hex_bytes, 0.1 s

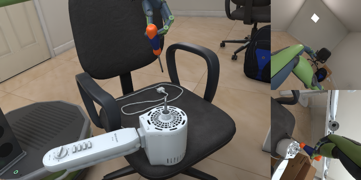R 11 179 632, -27 60 -75, 96 17 -21, 21, tips 27 49 144, 23 87 145, 6 83 146. L -294 -27 1282, 96 27 -11, -15 12 -98, 118, tips 15 27 141, 23 -110 144, 6 -110 144. Camera 987, -5 52 86, 100 10 0

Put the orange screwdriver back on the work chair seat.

9167F986582B9438C5F2B800800800800800800800800800800800800800800800000800800800800800800800800800
